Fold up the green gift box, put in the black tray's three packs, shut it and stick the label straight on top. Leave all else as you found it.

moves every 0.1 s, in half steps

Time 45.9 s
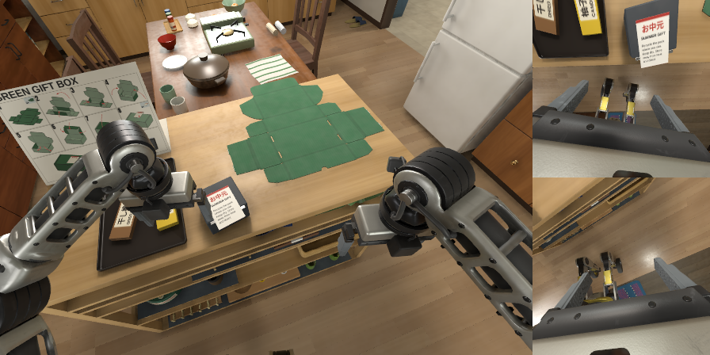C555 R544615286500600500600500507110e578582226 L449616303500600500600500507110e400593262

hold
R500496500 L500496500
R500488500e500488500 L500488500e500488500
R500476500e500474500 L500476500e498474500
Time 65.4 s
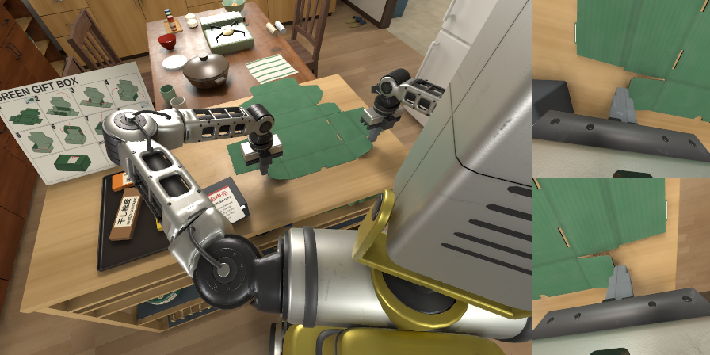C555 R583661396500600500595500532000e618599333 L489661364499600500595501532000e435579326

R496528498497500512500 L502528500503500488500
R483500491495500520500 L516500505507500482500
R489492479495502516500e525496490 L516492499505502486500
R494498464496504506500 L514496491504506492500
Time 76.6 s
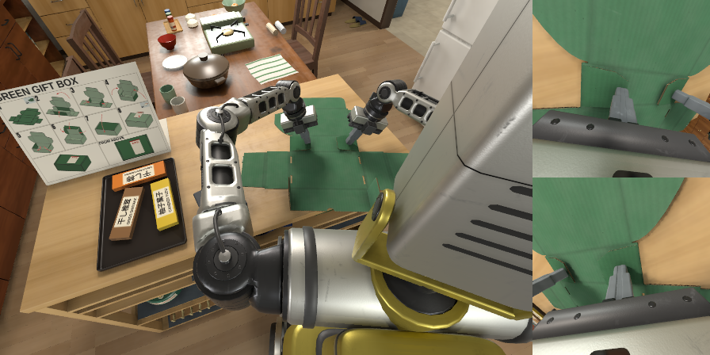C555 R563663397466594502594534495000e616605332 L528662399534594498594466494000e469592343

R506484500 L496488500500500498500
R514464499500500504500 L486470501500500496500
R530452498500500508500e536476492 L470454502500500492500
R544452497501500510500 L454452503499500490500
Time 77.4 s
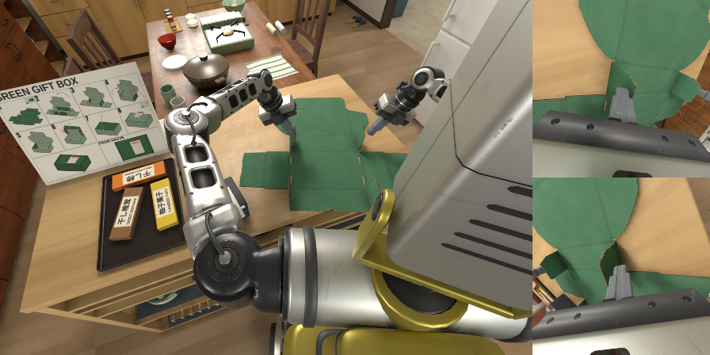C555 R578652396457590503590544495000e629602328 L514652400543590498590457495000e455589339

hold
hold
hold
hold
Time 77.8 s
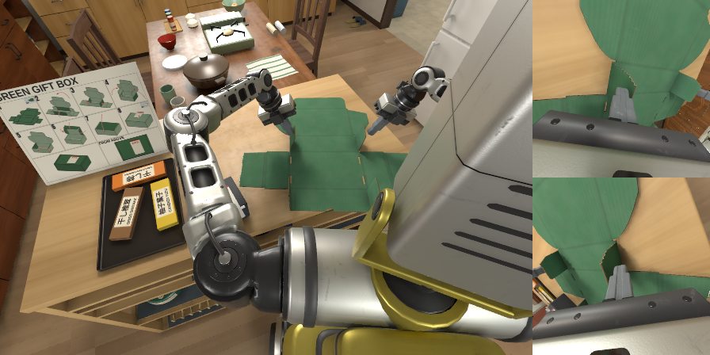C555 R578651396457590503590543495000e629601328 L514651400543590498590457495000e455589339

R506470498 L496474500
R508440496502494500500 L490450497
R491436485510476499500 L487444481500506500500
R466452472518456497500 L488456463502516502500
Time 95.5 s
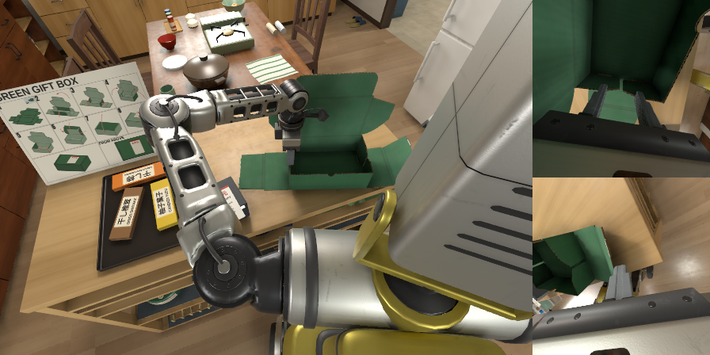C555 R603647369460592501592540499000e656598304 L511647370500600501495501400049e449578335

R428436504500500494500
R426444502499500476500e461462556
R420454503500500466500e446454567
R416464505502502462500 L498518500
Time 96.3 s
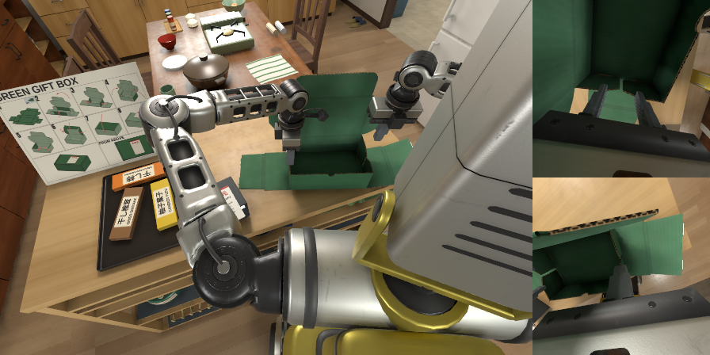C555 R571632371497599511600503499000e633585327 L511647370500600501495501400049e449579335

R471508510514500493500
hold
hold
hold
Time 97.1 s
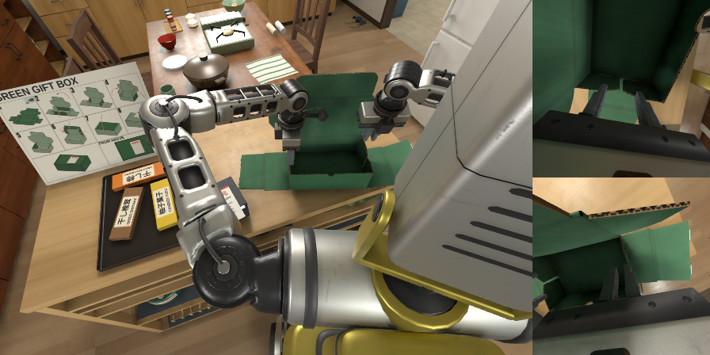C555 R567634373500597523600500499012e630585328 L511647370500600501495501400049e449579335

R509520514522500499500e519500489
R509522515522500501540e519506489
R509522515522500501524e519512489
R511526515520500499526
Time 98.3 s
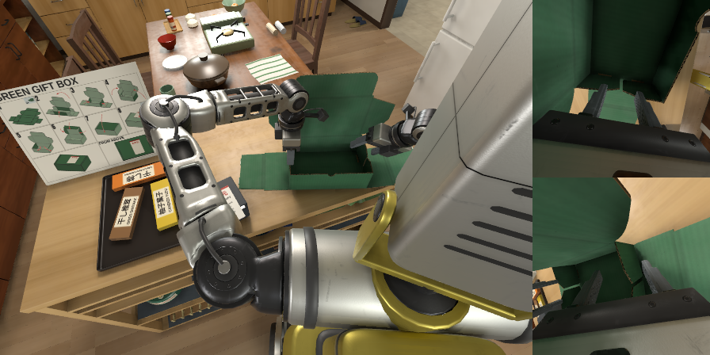C555 R567649377459580543589546499062e648600313 L511647370500600501495501400049e449579335

R484524501500500504500
R496528502499500480490
R506528502498500474500
R512526501501500478486
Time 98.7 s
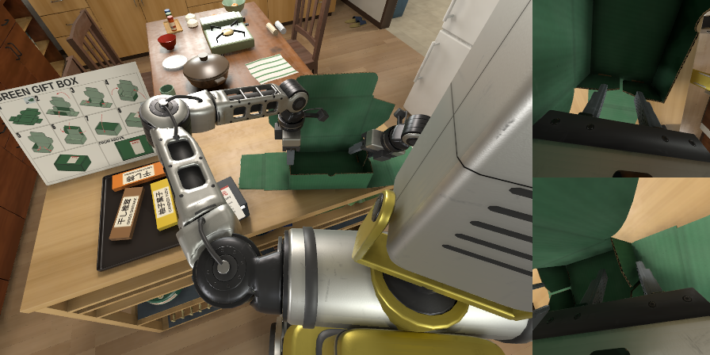C555 R566655377468585543593536498039e645601316 L511647370500600501495501400049e449579335

R512526501500500470500
R504524502500500460500
R500524502499500454500
R502522502498500458494
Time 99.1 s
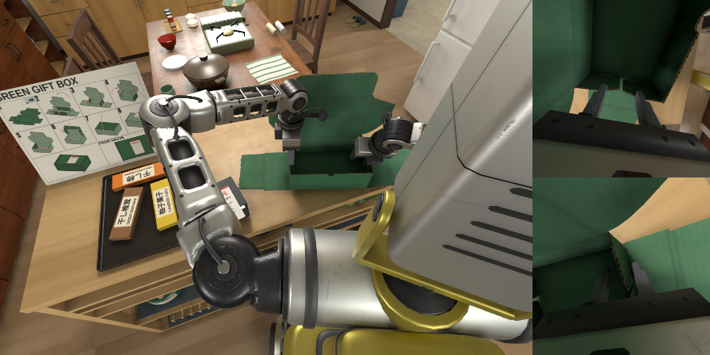C555 R567660377494590543600508499032e637600323 L511647370500600501495501400049e449579335

R508512502498500474500e467486524
R514504501499500490488
R514500501
R512500499500500500480
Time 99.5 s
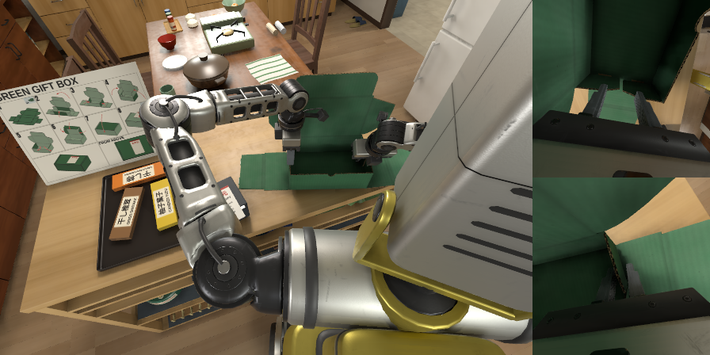C555 R570661377501591543600500499007e634598325 L511647370500600501495501400049e449579335

R506500502
hold
hold
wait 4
R506502504500504500528
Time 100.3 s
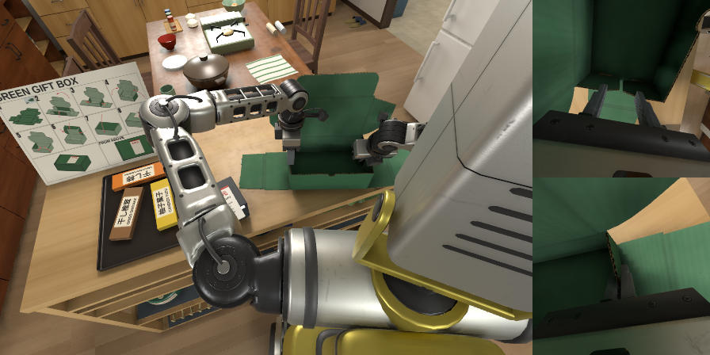C555 R570661377500591542600500500002e635598325 L511647370500600501495501400049e449579335

hold
hold
R498500502
R498492500496500500500
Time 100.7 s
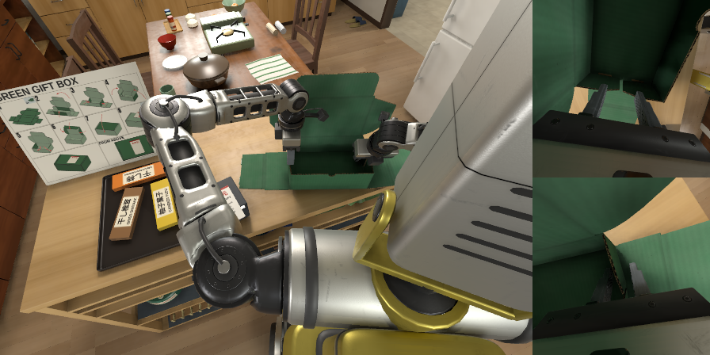C555 R571661377501591542600500498030e635598325 L511647370500600501495501400049e449579335

R500476494492500500500
R501456490486500499500
R499438486480500499500
R499430482476500501500
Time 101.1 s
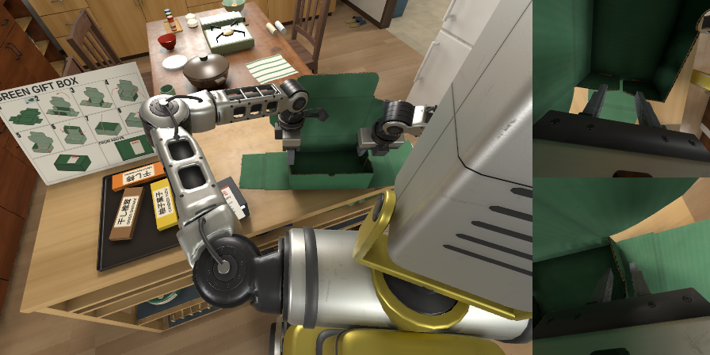C555 R571650374501595531600500498030e635594325 L511647370500600501495501400049e449579335

R499428480476500501500
R523436485478498503470
R563454488485498511500e552480461 Le502506502
R596472490487498517500e580492435
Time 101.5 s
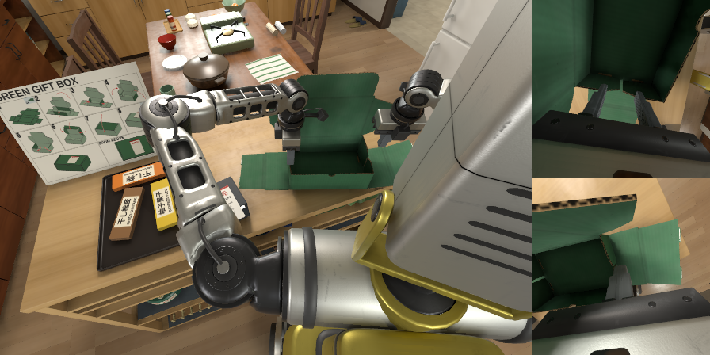C555 R580638371495598518600505499000e640588322 L511647370500600501495501400049e449578335

R606480490489498519500
R604490494489498519500
R606502496489498519500
R604516500489498519500
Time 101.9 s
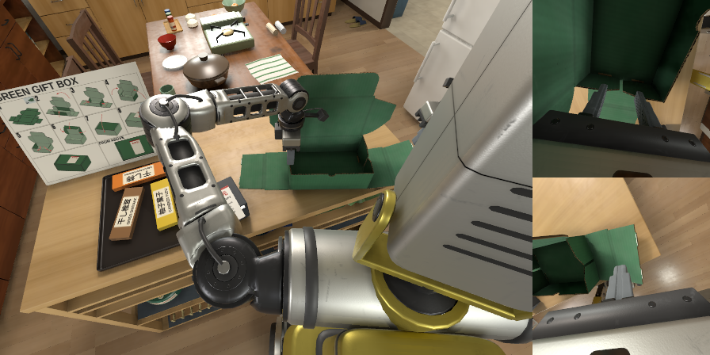C555 R603636369480597510598520500000e654589307 L511647370500600501495501400049e449578335

R598534500489498517500
R576558499489498517500
R540584500489498519500
R506588502491500515500e496524504
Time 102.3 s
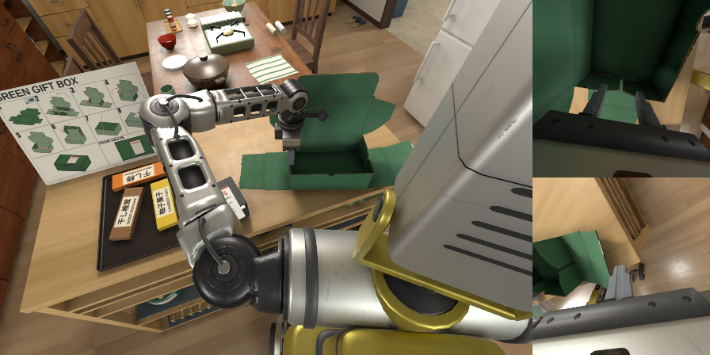C555 R616650369467594502594533499000e659595300 L511647370500600501495501400049e449578335

R480568503e492520508
R476540503500500500500e493512510
R486518501e496508504
Re500500500
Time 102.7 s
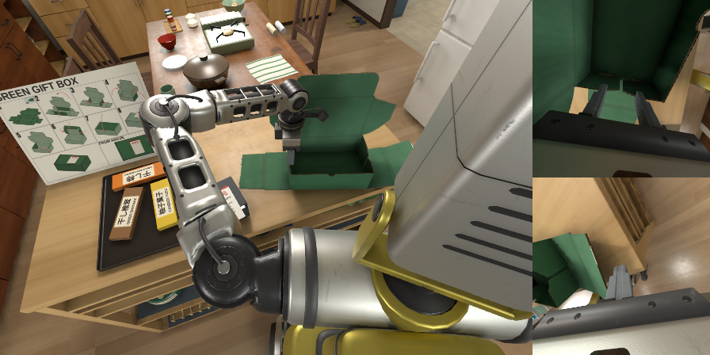C555 R613657369466594501594534499000e657598302 L511647370500600501495501400049e449578335

hold
hold
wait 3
R500502504
hold
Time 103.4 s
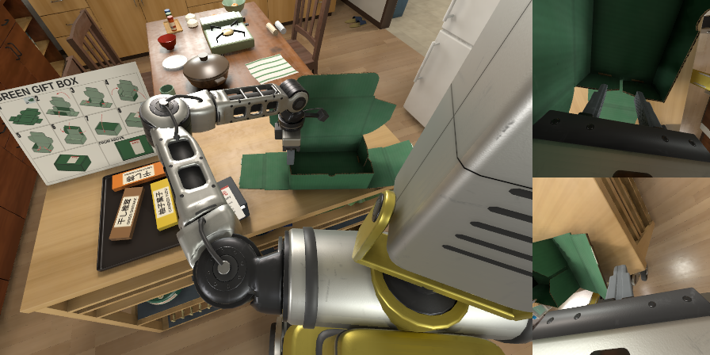C555 R613657369466594501594534498000e657598302 L511647370500600501495501400049e449578335

hold
hold
R474496502500500506500
R452486503501500510500
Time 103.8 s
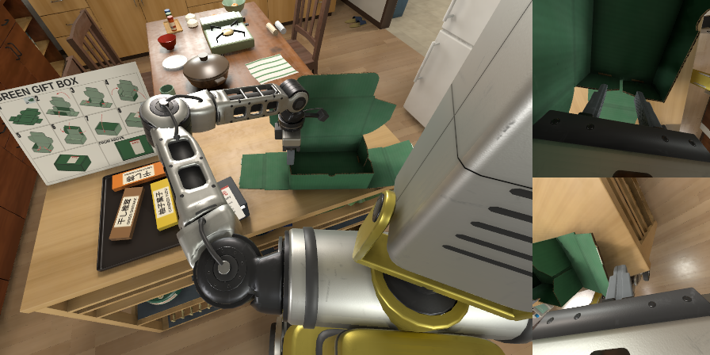C555 R609657369463593501593537499000e657598302 L511647370500600501495501400049e449578335

R450466503499500512500
R456448503499500510500
R452440501500500508500
R448442503
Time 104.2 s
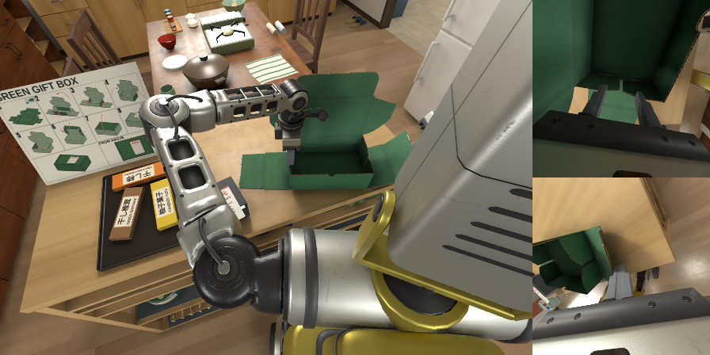C555 R599645369457590501590543498000e656597304 L511647370500600501495501400050e449578335

R444446503499500488500
R442450503498500472500 L498518500
R430456502498498464500e448456565
R422464505500500462500e430450570
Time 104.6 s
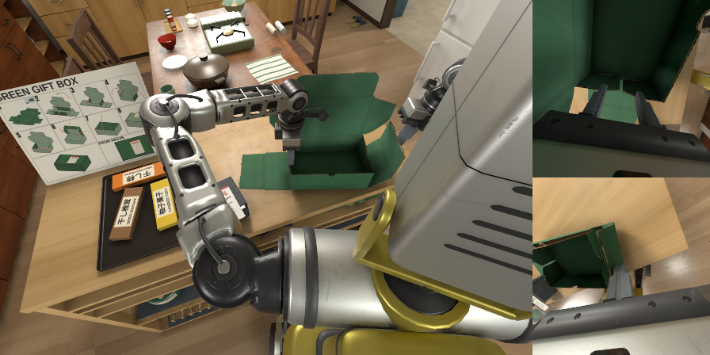C555 R585635370476597500597524499000e648590314 L511647370500600501495501400049e449578335

R416474509510502463500
R419484515518502467500
R429498518523502477500
R447510517521500485500
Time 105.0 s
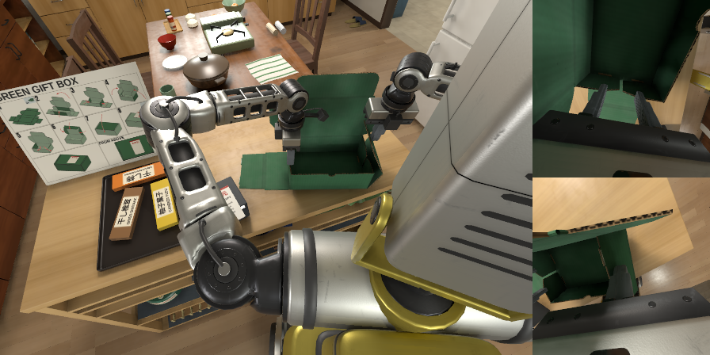C555 R569632372498599514600502498000e633582326 L511647370500600501495501400049e449579335

R471510512514500491500
hold
hold
R500502502
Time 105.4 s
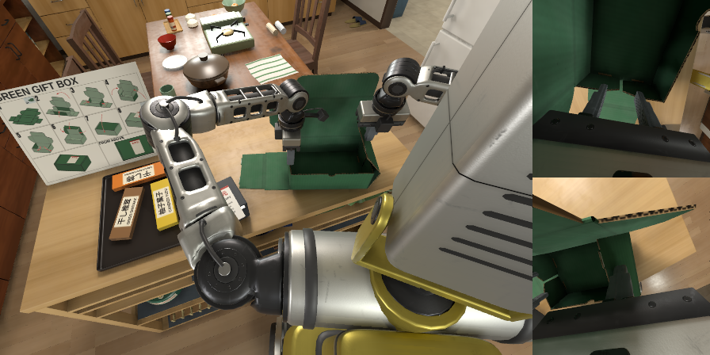C555 R567633373501598518600500498000e629582328 L511647370500600501495501400049e449579335

R500504502502500502514
R504510508510500501512
R509518514518500499532
R509522515520500499500
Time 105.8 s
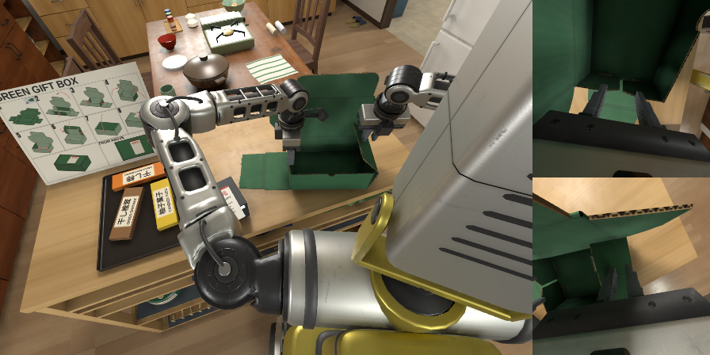C555 R568635374500596527600500499032e631583327 L511647370500600501495501400049e449579335

R509524515522500499540
R509526515522500499500
R509526515522500499518
R509528510514500499500
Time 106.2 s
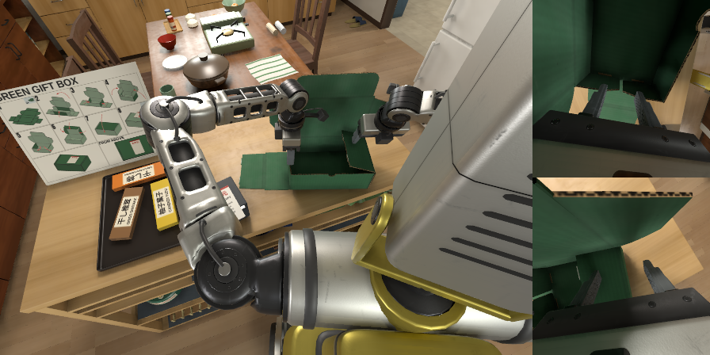C555 R570640377500591542600500499075e635585325 L511647370500600501495501400049e449579335

R502528504504500504514
R500530504501500524500
R494530502501500546500
R494530502501500556500e557544451
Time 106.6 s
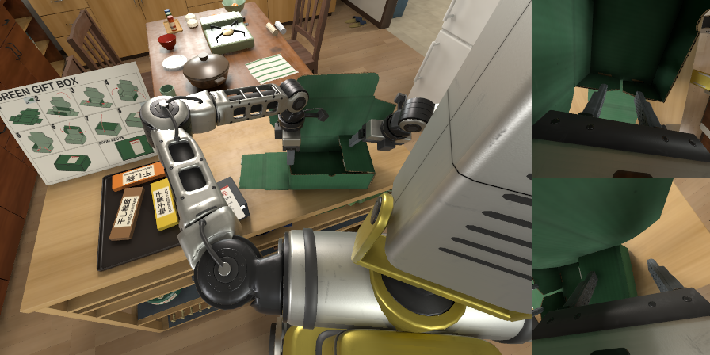C555 R569646377480588543597523499089e642592321 L511647370500600501495501400049e449579335

R490530503499500556480
R484524501501500546500
R480520501500500530479
R482524501500500502500
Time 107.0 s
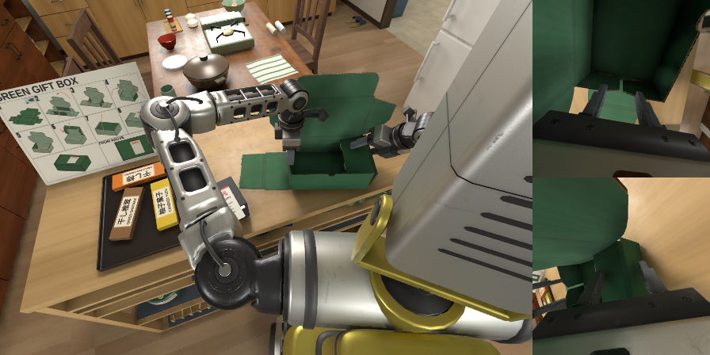C555 R566650377456578543587550499061e649600313 L511647370500600501495501400049e449579335

R494530502499500478491
R504530502498500472500
R510530501498500474486
R510530501498500468500
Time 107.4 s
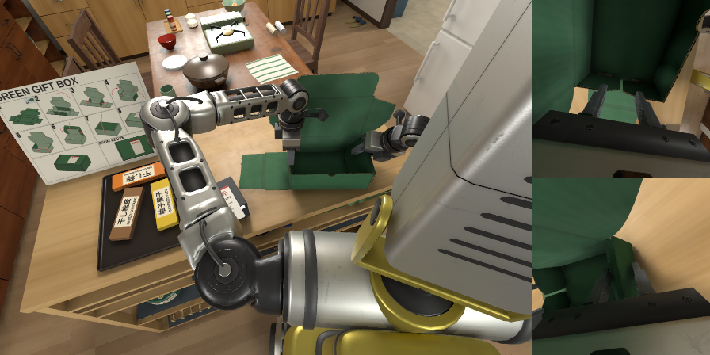C555 R567656377472586543595532499038e645600317 L511647370500600501495501400049e449579335

R504530502498500460500
R502526504499500454500e445480545
R504524502499500456494
R508512502498500472500
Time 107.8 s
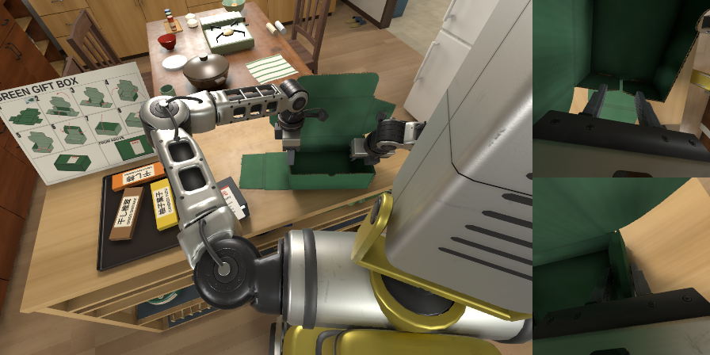C555 R567661377499590543600502499032e634597326 L511647370500600501495501400049e449579335

R514504501499500490488
R518500503
R520502503500502498490
R516502503500502496490
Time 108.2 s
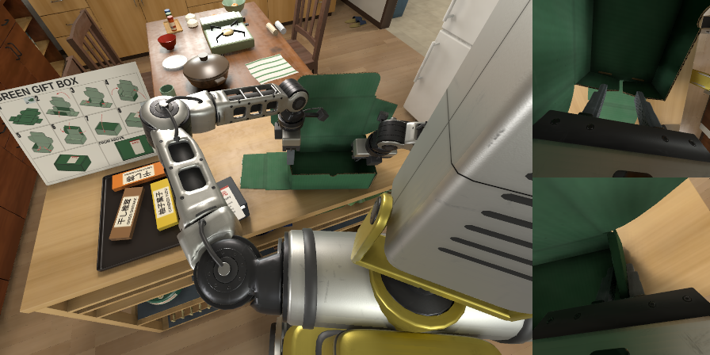C555 R570661377499591542600502498018e635597326 L511647370500600500495500400049e449579335

R508502504500500496490
R506502504500500496492
R502502504500500498494
R502504504500500498494
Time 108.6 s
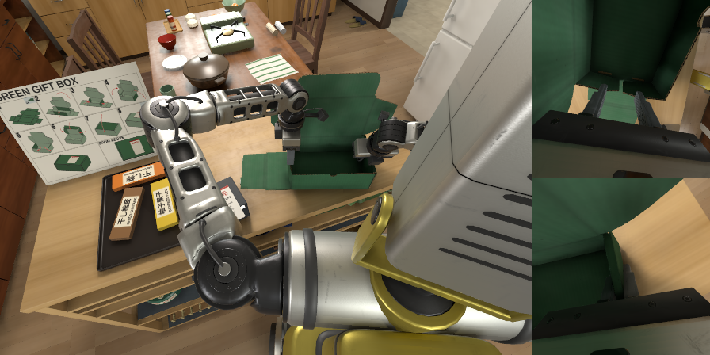C555 R571661377501591542600500498009e635596325 L511647370500600501495501400049e449579335

R500504502500500500495
R500504502500500500495
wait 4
R508508502499500484515
R516514503498500472500
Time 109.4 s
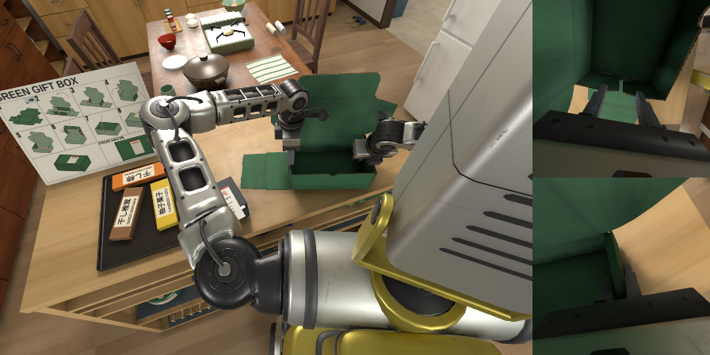C555 R572661377507590542600493498024e633596326 L511647370500600501495501400049e449579335

R516526503499500476500
R508534504
R510536501500502496500
R508532502500502498500
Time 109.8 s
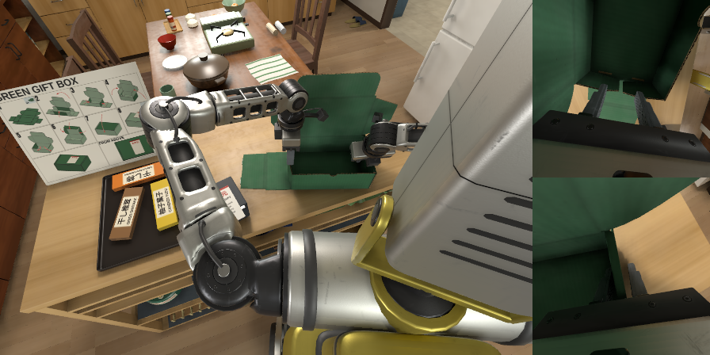C555 R572662377511590542599488499025e631596328 L511647370500600501495501400049e449579335

R502514502501502510500
R496492498501502524500
R497486476511502519500
R495488452523500509500e533498478
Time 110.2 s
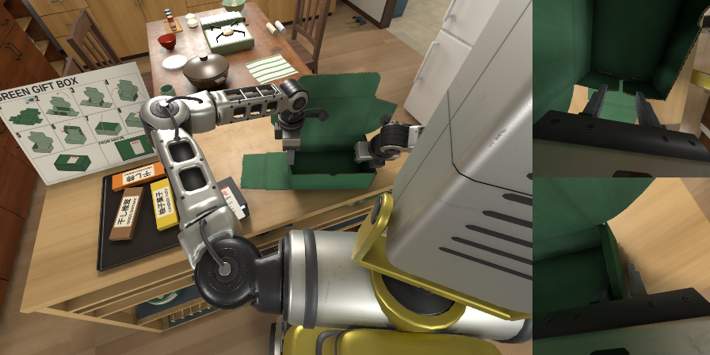C555 R571660373501589546600500498024e636597325 L511647370500600501495501400049e449579335

R494492440526500500500
R495494444524500499500
R496498464514500499500
hold
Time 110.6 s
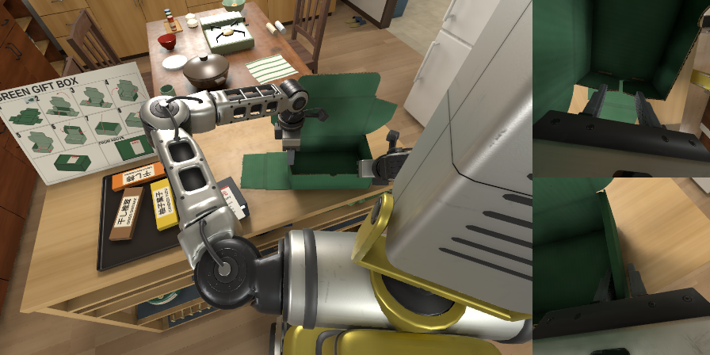C555 R570659364501581558600500498024e639598322 L511647370500600500495500400049e449579335

hold
R500502500500498500476
hold
hold
R500502500498500500500
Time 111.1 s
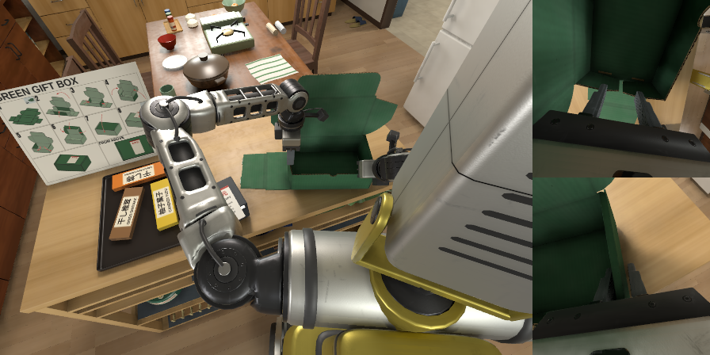C555 R570659364501581558600500499024e640598322 L511647370500600500495500400049e449579335

hold
hold
hold
hold
L500502502
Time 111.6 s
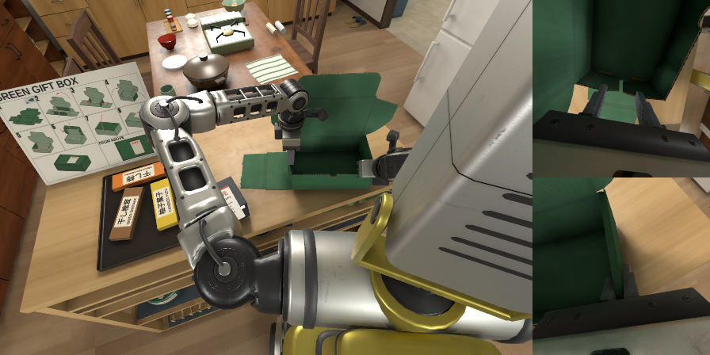C555 R570659363501582557600500498009e639598322 L511647370500600500495500400049e449579335

L498486502498498500460
L484470505500484500460
L466462506502466500464
L450474503500452500500
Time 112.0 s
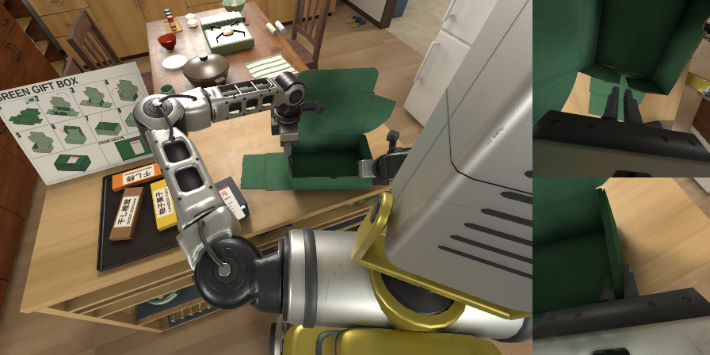C555 R570659364501582557600500499009e640598322 L507642371500600500508500400005e446577333

L440490504500442500500
L434500502500438500500e458496470
L434506502500438500500e460494468
L436508502500438500500
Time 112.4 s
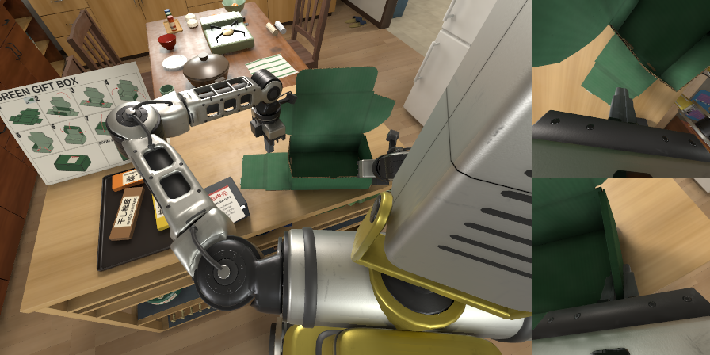C555 R570659364501582557600500499009e640598322 L494641371500600500550500414000e437576327

L436512502500438500500
L436514502500438500500
L438518502500438500500
L438520502500438500500
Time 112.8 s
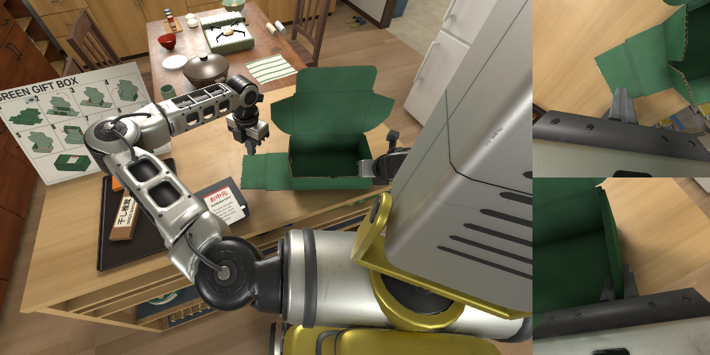C555 R570659364501582557600500499009e640598322 L480644371500600500584500446000e430579320

L440524502500438500500
L446534501500438500500e481510479
L454544501498442500500
L470552502500460500500
